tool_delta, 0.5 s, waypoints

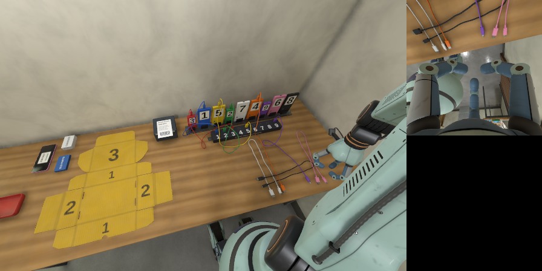R 473 556 236, -1 98 -17, 86 -8 -51, 26, tips 0 -21 132, 18 11 133, -18 11 132. Base. Camera 1509, 0 82 58, 100 0 0

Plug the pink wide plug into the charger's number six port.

R501500500500500500499t500500500i501500500m500500500 B501450499
